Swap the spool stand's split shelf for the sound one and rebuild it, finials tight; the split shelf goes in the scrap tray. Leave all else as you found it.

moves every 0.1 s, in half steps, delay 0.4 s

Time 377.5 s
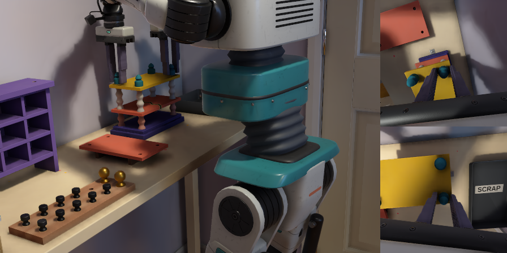C517 R483584682500600500578500563034e557509687 L441584654500600500429500571034e450506580

R500500500500606500500 L500498500500606500500
R500500500502606500500 L500500500498606500500e500510502
R500500500502608500500 L500502500500608500500
R500500500500608500500 L500500500500608500500e498506500
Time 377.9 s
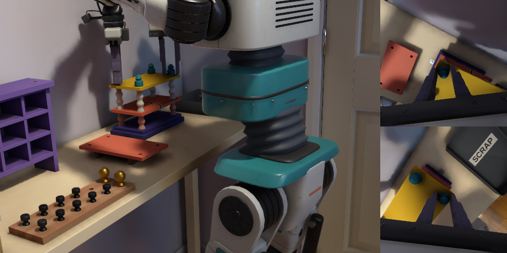C517 R483584682501600500599499485034e557508686 L441584654500600501505500600034e449507580

R500500500500608500500 L500500500500608500500
R500500500500608500500e501484496 L500500500500608500500
R500500500500608500500 L500500500500608500500
R500498500500608500500 L500500500500608502500e500504500
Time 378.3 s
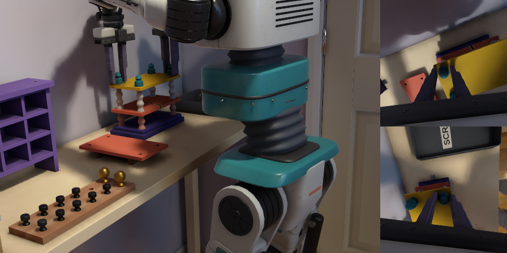C517 R483584682501600500556500417034e556506686 L441584654500600500577499564034e448509579

R500500500500608500500 L500500500500608500500
R500500500502606500500 L500500500500608500500e500502500
R500500500502606500500 L500500500500606500500
R500500498500608500500e499482494 L500500500500606500500
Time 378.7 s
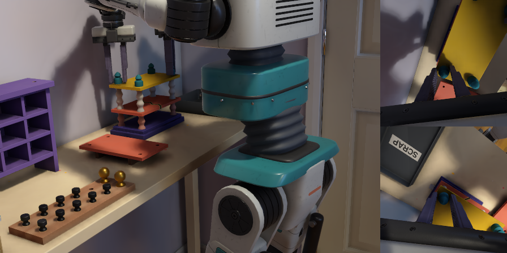C517 R483584682501600500477500403034e556503685 L441584654500600500599500487034e447511579

R500500500500608500500 L500500500500608500500
R498500500500608500500 L500500500500608500500
R500500500500608500500 L500500500500608500500e500500500
R500500500500608500500 L500500500500608500500
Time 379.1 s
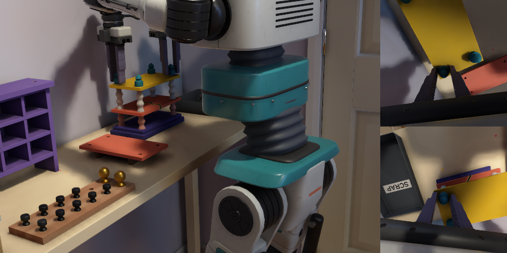C517 R483584682500600500413500451034e556501684 L441584654500600500557500418034e447512580

R500500500500608500500 L500500502502608500500
R500500500500606500500e493478489 L500502500500608500500
R500500500500606498500 L500500500500608500500
R500498500500608500500 L502498500500608500500e500500500
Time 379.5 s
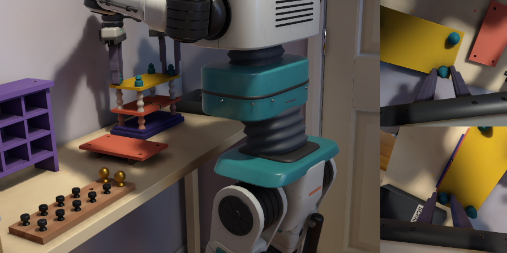C517 R483584682500600499405500532034e555497683 L441584654500600499478499402034e447513580

R500500500500584500500 L500500500500582500500
R500500500500540500500 L500500500500538500500
hold
hold
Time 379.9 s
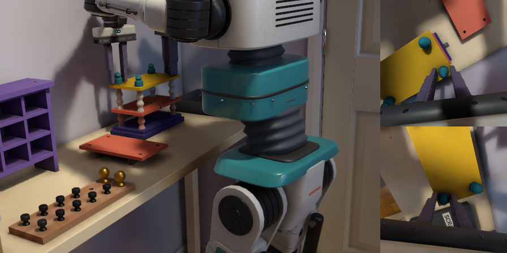C517 R483584682500600500459500591034e554493681 L441584654500600500413500450034e447515579

R502500500500498500466 L500500500500500500466
hold
hold
hold
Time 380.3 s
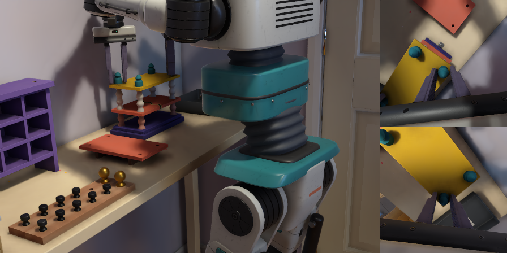C517 R483584682500600500486500599034e553491679 L441584654500600500403500476034e446515579

hold
hold
R500500500500476500500 L500500500500474500500
R500500500500432500500 L500500500500430500500
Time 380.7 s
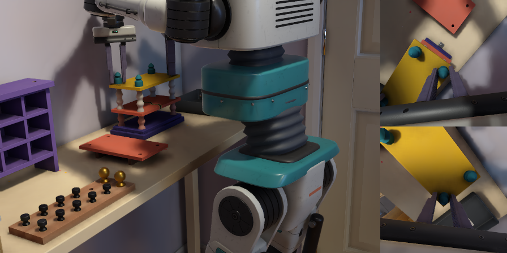C517 R483584682500600500485500599026e554491680 L441584654500600500403500476026e446515579

R500498500500402500500 L500500500500402500500e502490500
R498498500500394500500 L498500500500394500500
R498498500500392500500 L498498500500392500500
R500498500500392500500e503512506 L498498500500392500500
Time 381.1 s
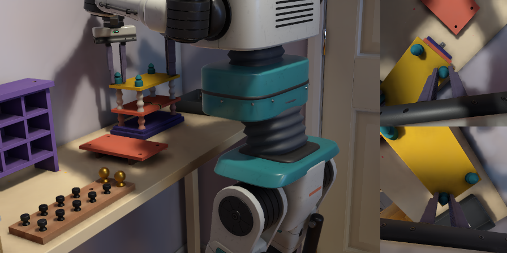C517 R483584682500600500471500596026e554492680 L441584654500600500408500461026e446515579

R500498500500392500500 L498498500500392500500
R500498500500392500500 L498498500500392500500e504488503
R500498500500392500500 L498498500500392500500
R500498500500392500500 L498498500500392500500
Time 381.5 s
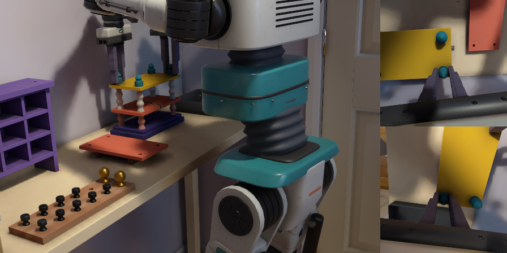C517 R483584682500600500410500544026e555496682 L441584654500600500465500406026e447514579

R500498500500392500500 L498498500500392500500
R500498500500392500500e500508502 L498498500500392500500e502488502
R500498500500394500500 L498498500500392500500
R500498500500394500500 L498498500498392500500
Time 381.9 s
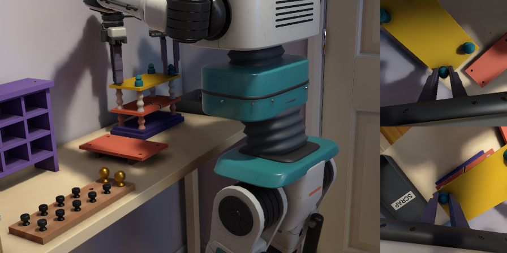C517 R483584682500600500407500463026e556499684 L441584654500600500546500411026e447512579

R500496500500392500500 L498498500498392500500
R500496500500392500500 L500496500500392500500e502492500
R500496500500392500500 L500496500500392500500
R500496500500392500500e500504502 L500496500500392500500e506486501
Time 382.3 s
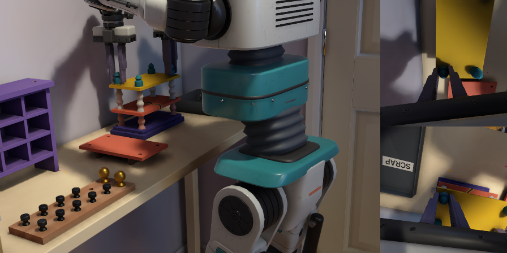C517 R483584682500600500463500407026e556502685 L441584654500600500596500473026e447511579

R500496500500392500500 L500496500500392500500
R500496500500392500500 L500496500500394500500
R500496500500392500500 L500496500500394500500
R500496500500392500500 L500496500500392500500e506486501
